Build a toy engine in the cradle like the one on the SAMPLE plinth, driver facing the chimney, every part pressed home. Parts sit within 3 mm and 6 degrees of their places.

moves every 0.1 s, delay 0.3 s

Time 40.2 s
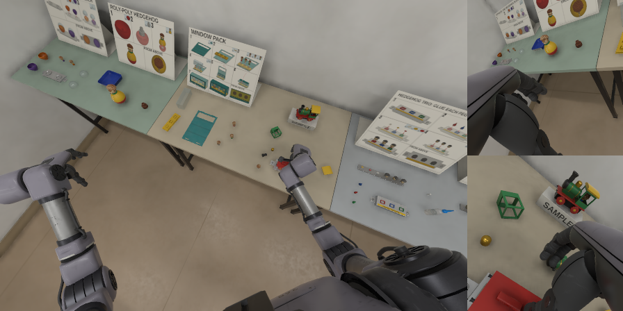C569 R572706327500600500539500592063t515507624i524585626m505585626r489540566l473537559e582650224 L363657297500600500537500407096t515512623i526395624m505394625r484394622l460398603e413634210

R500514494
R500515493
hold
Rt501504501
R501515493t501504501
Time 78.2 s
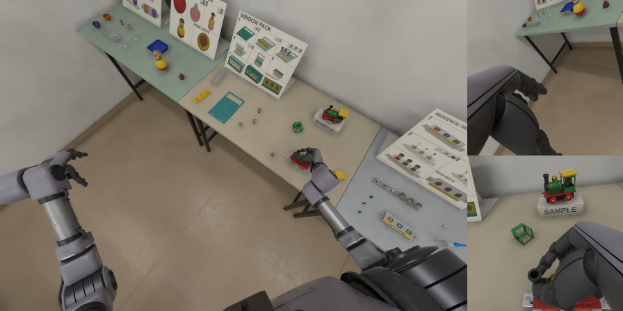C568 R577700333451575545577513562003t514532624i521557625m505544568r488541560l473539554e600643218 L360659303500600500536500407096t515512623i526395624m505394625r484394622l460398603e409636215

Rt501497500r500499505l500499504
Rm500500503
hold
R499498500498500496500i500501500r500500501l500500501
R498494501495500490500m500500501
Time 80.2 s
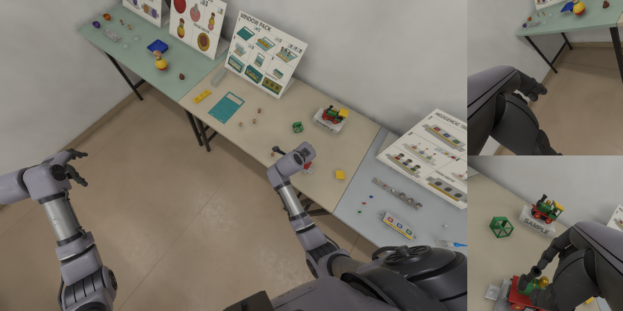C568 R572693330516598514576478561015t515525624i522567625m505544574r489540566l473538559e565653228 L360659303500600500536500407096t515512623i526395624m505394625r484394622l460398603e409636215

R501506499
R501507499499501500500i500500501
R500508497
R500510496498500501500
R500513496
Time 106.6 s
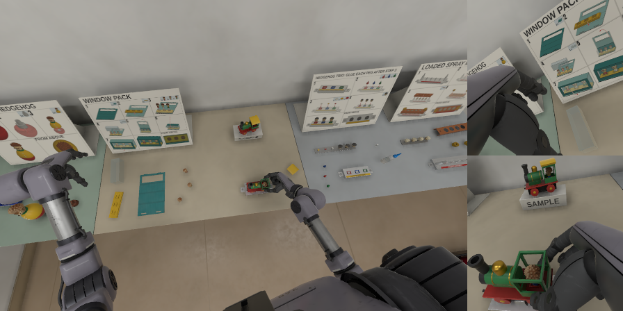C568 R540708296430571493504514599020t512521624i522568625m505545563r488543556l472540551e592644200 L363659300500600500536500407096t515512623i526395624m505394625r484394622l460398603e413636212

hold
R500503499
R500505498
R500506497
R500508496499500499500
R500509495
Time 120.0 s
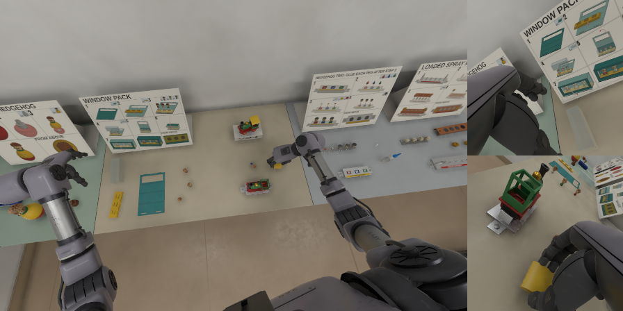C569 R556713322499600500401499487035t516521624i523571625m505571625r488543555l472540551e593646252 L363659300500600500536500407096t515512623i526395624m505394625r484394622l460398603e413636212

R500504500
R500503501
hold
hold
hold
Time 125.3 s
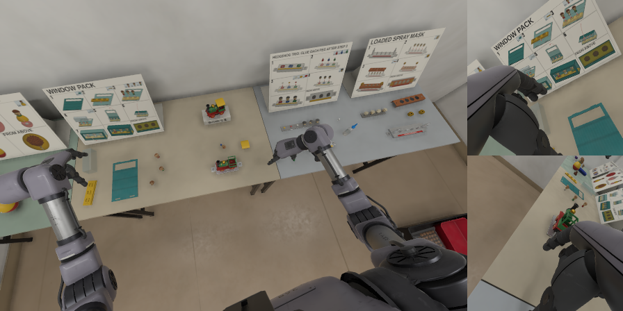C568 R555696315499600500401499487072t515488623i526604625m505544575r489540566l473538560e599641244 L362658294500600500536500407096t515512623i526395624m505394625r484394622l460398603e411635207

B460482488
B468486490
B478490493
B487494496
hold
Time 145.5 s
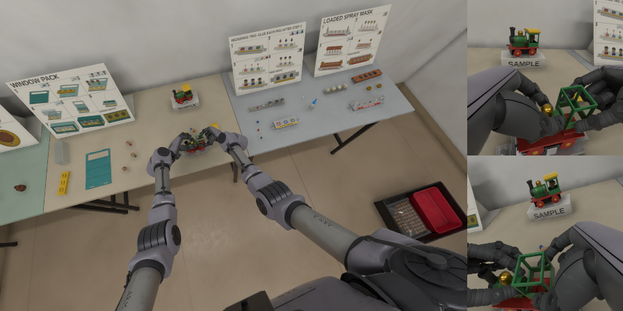C568 R460701351423561483486509599019t510522624i522568625m505545563r488542556l472540551e529633268 L448701345564573523528506404031t531458623i523430627m505394625r484394622l460398603e448631242

R512493502 L503493505
R512491504 L500492506t498491497i499508498
R513491504 L499491505t501491497i499505499
R513492503 L499489501t501495498i500501499
R513492503 L498484499t499498499i500501499
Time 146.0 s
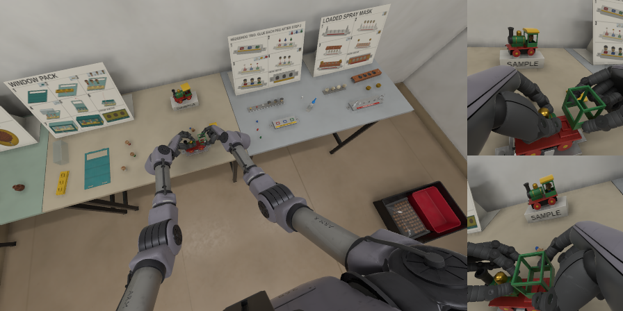C568 R463698352423562483486510599020t511522624i522568625m505545563r488543556l472540551e531635266 L449698345564574521528504404029t524457624i522433627m505394625r484394622l460398603e449631242

R512492503 L497478499
R508495503 L497480500
hold
R500500500 L499499500
hold
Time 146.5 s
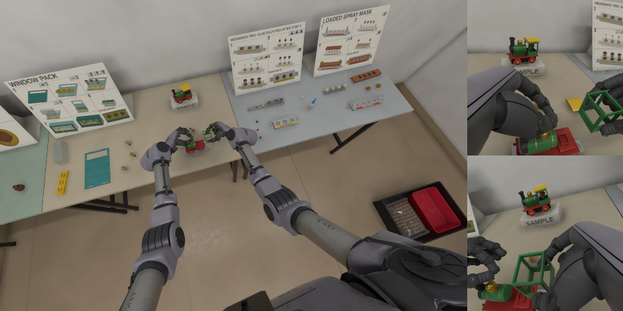C568 R470693354423562483486510599020t511522624i522568625m505545563r488543556l472540551e535638263 L448690346563574521528504404019t523450621i522437625m505394625r484394622l460398603e451633240

hold
R502504501505495497500 L490489497500500502500t497510502i501490501m500518502r502524502l503513505
R504508501511489493500 L478478493499500504500t493527503i501487501m500527500r502527500l505525506
R506508501516485490500 L469472491498499505500t492533503i501485500l504519505
R507506501518483488500 L465469489498499506500t495529501i501488500m500507499r500504498l501505501
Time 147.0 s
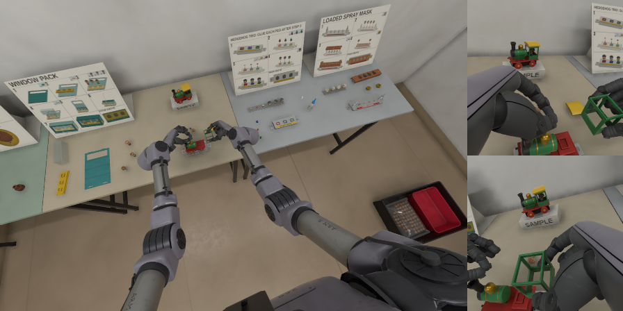C568 R471693354423562483486509599020t511522624i522568625m505545563r488543556l472540551e535638263 L447688346564574521528504404019t523450621i522438625m505394625r484394622l460398603e451633240

R508504501519482488500 L463469487498500507500t498520500i501489500m500496500r500495500l499495500
R507503501519481489500t511541483 L461471485498500507500t499514500i501489500m500491500r499491500l498492500
R507503500520481489500 L459473484498500508500t500512500i501489500m500490500r499489500l498492499
R507503500520481490500 L459476483497500508500t500512500i501489500m500489500r499489500l498492498
R508504499520481490500 L458478481497499508500t500512500i501490500m500489500r499489500l498491497
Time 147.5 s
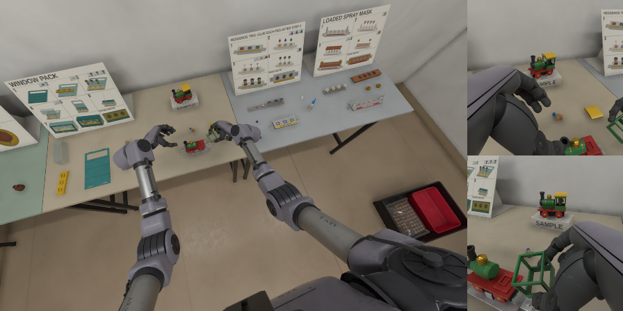C568 R475697354441579485459487590020t511522624i522568625m505545563r488543556l472540551e537637267 L431673341555581520528504404055t515487625i524418626m505417626r486417622l464417609e446636235

R508503500520482490500 L458481480497499509500t500511499i501490499m500489499r499490500l498492496
R508504499520482491500 L458485479496499509500t500509498m500490499r499492500l498492496
R508504499521481491500 L457487477496499509500i501494499r499494500
R508504499521481491500 L457490476496499510500m500497500
R508504499521482491500 L458492475495499511500
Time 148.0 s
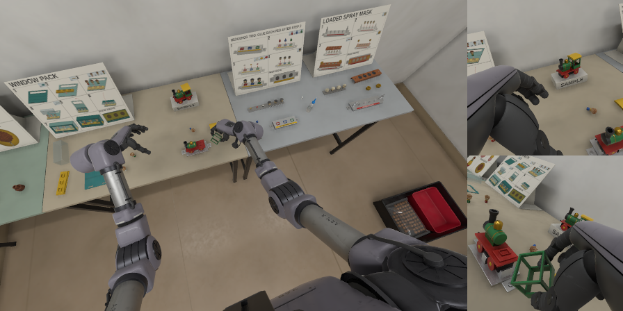C568 R480699355462592500427470562020t512522624i522568625m505545563r488543556l472540551e539637268 L407661332541589517529504404092t515507624i525400625m505400626r484400622l461403606e433635231

R509505499520482492500 L459494474495498511500
R509506499521482492500 L459496472495498511500
R509508499521482493500 L461498470494498511500
R509509499521482493500 L462499469494498512500
R509511500519484494500 L467499473495498511500
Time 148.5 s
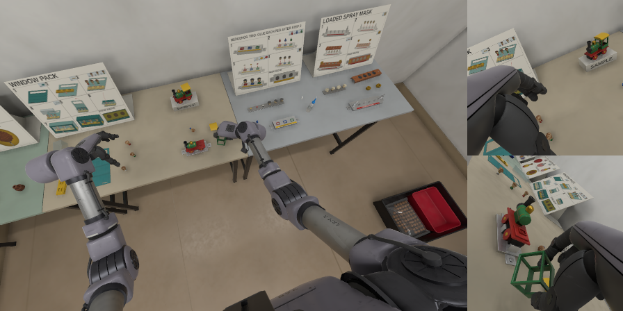C568 R485701355473593526407468519020t512522624i522568625m505545563r488543556l472540551e542638267 L383655318523597510531503405096t515512623i526394624m505394625r484394622l460398603e419633224

R507512500517487495500 L472500476495498509500
R504510500511492497500 L483501484497499506500
R502507499504496498500 L492500492499499503500
hold
R500500501500500500500
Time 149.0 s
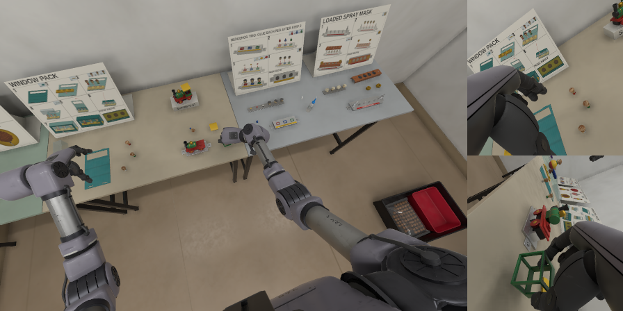C568 R489706356473582551404481480020t512522624i522568625m505545563r488543556l472540551e545639267 L363655303503600501534500406096t515512623i526394624m505394625r484394622l460398603e410632215

R500500500
hold
hold
hold
R499500501
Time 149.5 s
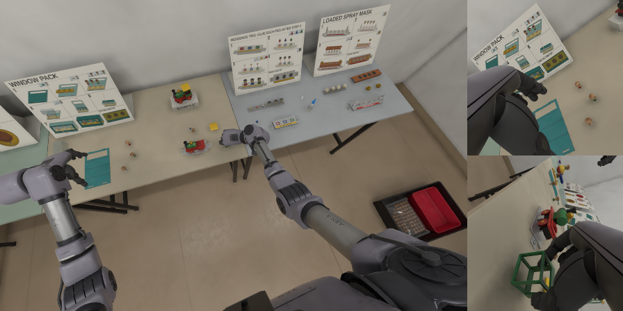C568 R490708356472580553404483476020t512522624i522568625m505545563r488543556l472540551e545638268 L361655301500600500535500406096t515512623i526394624m505394625r484394622l460398603e409632213

R497499501
R497498501
hold
R500500500
hold
hold
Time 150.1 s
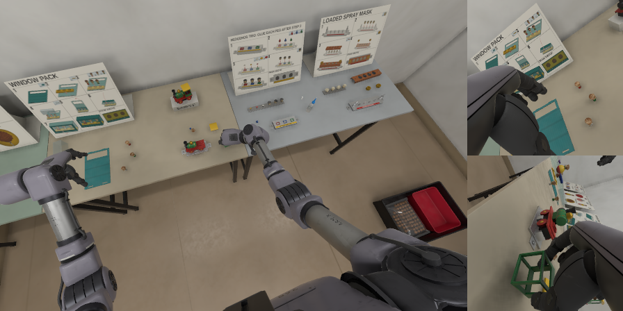C568 R489707356472580553404483476020t512522624i522568625m505545563r488543556l472540551e545638268 L361655301500600500535500406096t515512623i526394624m505394625r484394622l460398603e409632213

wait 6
R503506499502498499500
R505511499503497498500
R504510499
R501506500
R500504500
R500502500
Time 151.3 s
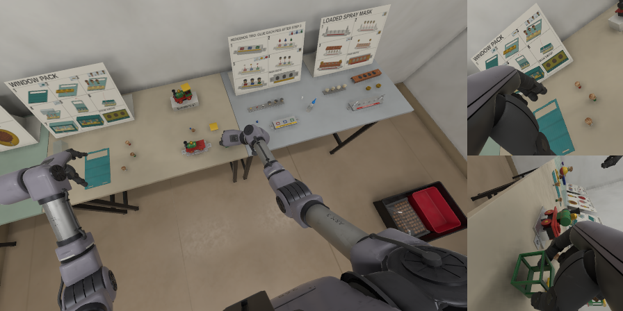C568 R490710356472579554405485474020t512522624i522568625m505545563r488543556l472540551e545638269 L361655301500600500535500406096t515512623i526394624m505394625r484394622l460398603e409632213

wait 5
Rt506524494i498477492
Rt501502500i500498500
Rt500499500i500501500
R500501500
Ri500500499
Rt501500500i500501500
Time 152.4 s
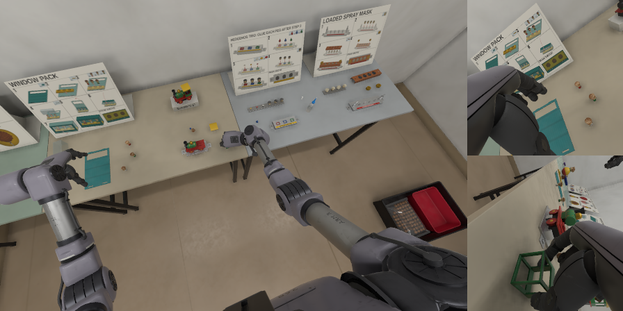C568 R490711356472579554405485473021t512521624i522569625m505545563r488543556l472540551e545637270 L361655301500600500535500406096t515512623i526394624m505394625r484394622l460398603e409632213

Rt500496499i500504500
Rt503492500i501509501m500499505r500498504l500499504
Ri501509500m500498507r500497506
Rt503496501i501505500m500498508r500497507l500499505
Rt501500500i500501500m500500506r500499506l500499504
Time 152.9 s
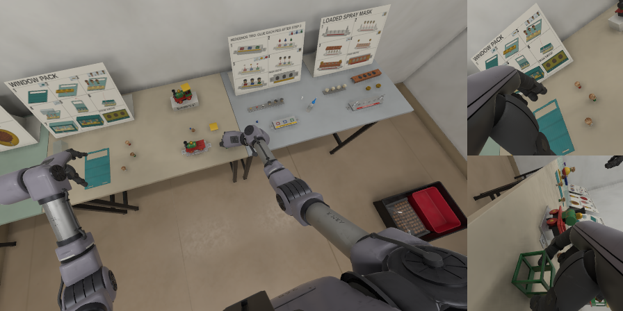C568 R490712356472579554405485473027t512517624i523573625m505545563r488543556l472540551e545637270 L361655301500600500535500406096t515512623i526394624m505394625r484394622l460398603e409632213

Rl500499504
R500497500m500501502
R500491500r500500501
R500486500m500500501l500500501
R500482500
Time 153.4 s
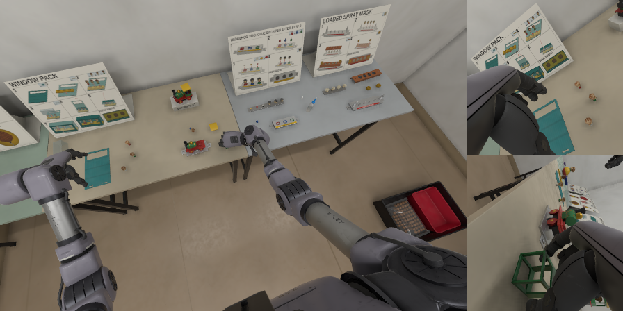C568 R490712356472579554405485473034t515513624i523580626m505543573r489540565l473538558e545637270 L361655301500600500535500406096t515512623i526394624m505394625r484394622l460398603e409632213

R499475499
R499462500
R500462500
R501479500
hold
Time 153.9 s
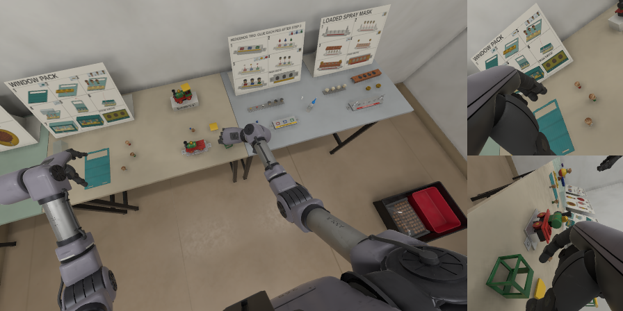C568 R490701356472579554405485473034t515513624i523580626m505543574r489540566l473538560e546640265 L361655301500600500535500406096t515512623i526394624m505394625r484394622l460398603e409632213

R500500500
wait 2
B501500502
B506501510
B514502522
B521503534
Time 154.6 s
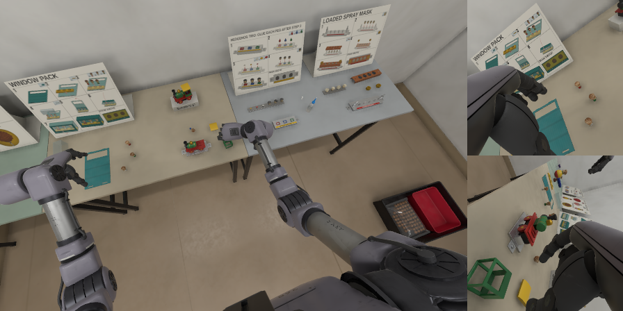C568 R490693356472579554405485473034t515513624i523580626m505543574r489540566l473538560e546641262 L361655301500600500535500406096t515512623i526394624m505394625r484394622l460398603e409632213

B528504545
B534505555
B538507563
B542508570
B545508573
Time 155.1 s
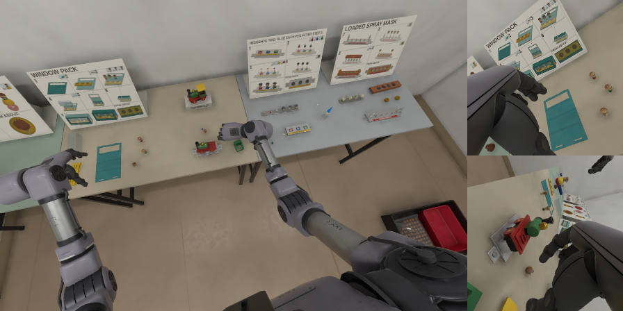C569 R485692355470579553406485468034t515513624i523580626m505543574r489540566l473538560e546640265 L359654294500600500540500408096t515512623i526394624m505394625r484394622l460398603e411631209

B546508575
B546508576
B546509576
B543508571
B540507565
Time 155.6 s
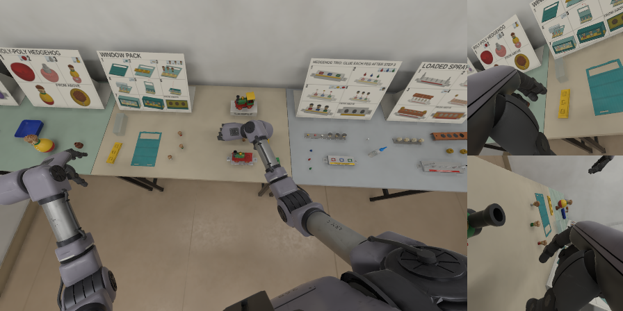C569 R486698354470579553406485468034t515513624i523580626m505543574r489540566l473538560e546646264 L359660293500600501540500408096t515512623i526394624m505394625r484394622l460398603e412637207

B536506560
B530505549
B524504539
B517502528
B510501516
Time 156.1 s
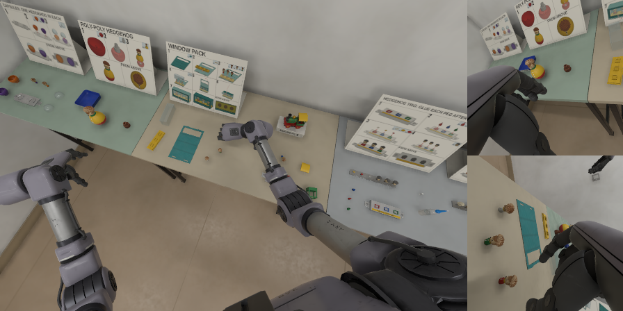C569 R486696356470579553406485469034t515513624i523580626m505543574r489540566l473538560e546645265 L359658295501600501539500408096t515512623i526394624m505394625r484394622l460398603e411636209

hold
hold
hold
hold
hold
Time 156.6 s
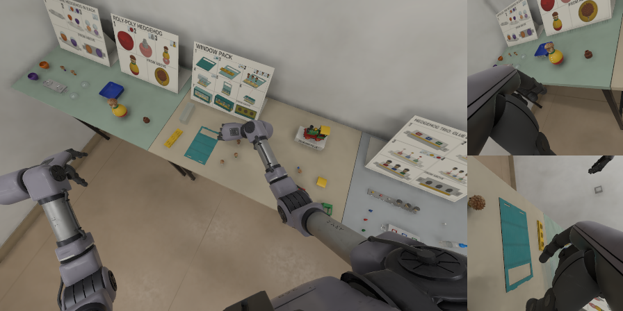C569 R485696358472579554405485472034t515513624i523580626m505543574r489540566l473538560e542645266 L356658302500600500537500407096t515512623i526394624m505394625r484394622l460398603e406635214

hold
hold
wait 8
R514505494t501503501i500497500
R529510487501501501500t500505501i499495500
R542511481502501501500t500505500
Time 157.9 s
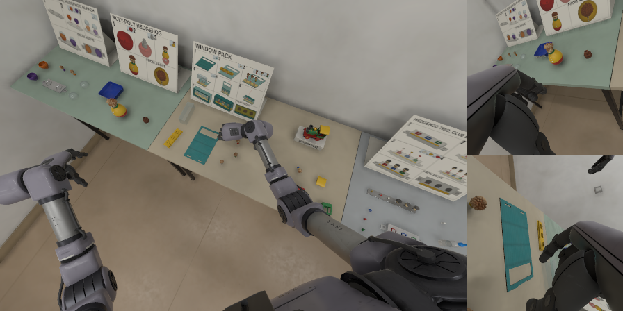C569 R494693355471579554405485471034t515513624i523580626m505543574r489540566l473538560e552642263 L366655298500600500537500407096t515512623i526394624m505394625r484394622l460398603e416632211

R547508479503501501500t500504500i500495500
R549506478502501502500t500504500i499496500
R551505477502501502500t500504499i499495499
R552505478502501502500t501516497i499484496m500500497r500500498l500500498
R551504478502501502500t500501500i500499500m500500501r500500501l500499500
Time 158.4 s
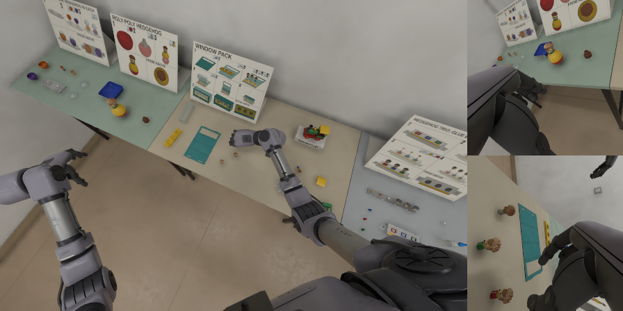C569 R510697348471578556405485472026t515518624i523574626m505543574r489540566l473538560e566647254 L366655298501600500537500407096t515512623i526394624m505394625r484394622l460398603e416632211

R551504478503501502500i501504501m500500501r500500501
R550504478503501501500l500500501
R551504478502501501500
R551503478502501502500
R550503478502501502500
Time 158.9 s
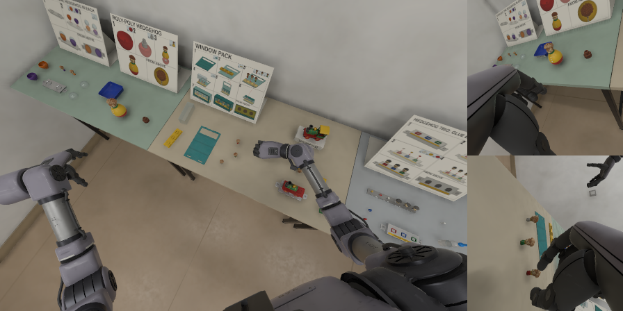C569 R538699336470574560405483474016t515524624i522568625m505543574r489540566l473537559e596644241 L366655298501600500537500407096t515512623i526394624m505394625r484394622l460398603e416632211

R551505477502501501500
R551505477502501501500
R550505478503501502500
R544506481502501502500
R536506485502501501500
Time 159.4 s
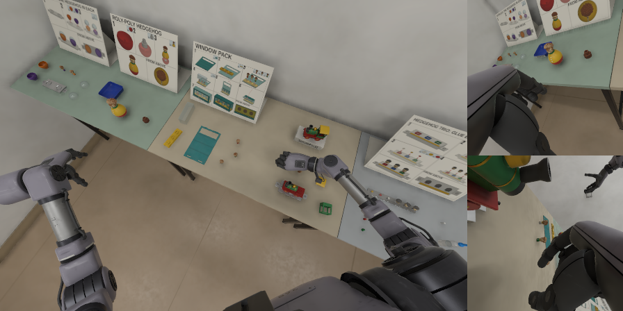C569 R565701324470571564405482475020t515522624i523571625m505543574r489540566l473537560e624629235 L366655298501600500537500407096t515512623i526394624m505394625r484394622l460398603e416632211

R522505491
R510504496
R502502499
hold
hold
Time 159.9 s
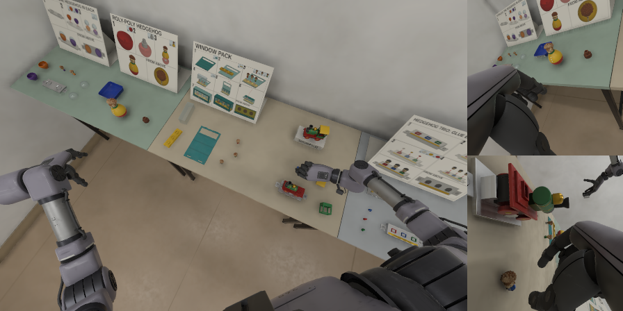C569 R587704315470568567405481476020t515522624i523571625m505543574r489540566l473538560e636616236 L366655298501600500537500407096t515512623i526394624m505394625r484394622l460398603e416632211

hold
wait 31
R501509501500497501500
R501517501500493501500
R499517500
R499515500
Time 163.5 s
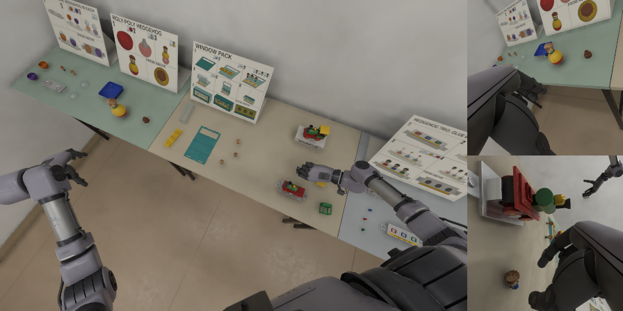C569 R587704315470568567405481476020t515522624i523571625m505543574r489540566l473538560e636616236 L366655298500600500537500407096t515512623i526394624m505394625r484394622l460398603e416632211

R501513500
R500510500
hold
hold
hold
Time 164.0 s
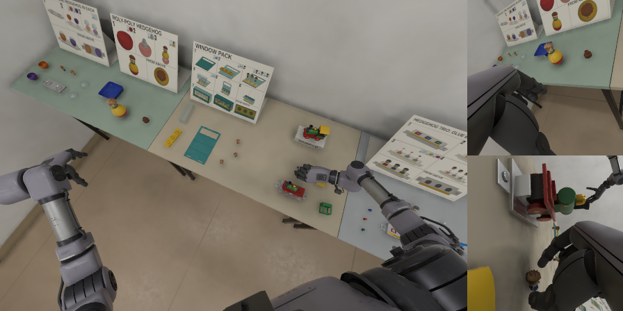C569 R587713315465568565407480470020t515522624i523571625m505543574r489540566l473538560e628624238 L366655298500600500537500407096t515512623i526394624m505394625r484394622l460398603e416632211

R500501500
hold
Rt501503500i500499500
Rt501505500i500496500
Rt501505500
Rt501505500i500496500
R500500500t501504500i500496500
Rt501504500i500496500
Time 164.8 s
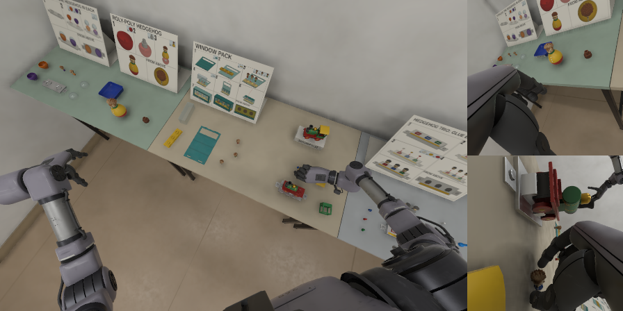C569 R587714315465568565406481470017t514524624i522569625m505543574r489540566l473538560e627625238 L366655298500600500537500407096t515512623i526394624m505394625r484394622l460398603e416632211

Rt500504500i499496500
Rt500501500i500499500
Rt500502499i500498499m500500498r500500498l500500499
Rt501504499i500496499m500500497l500500498
Rr500500497
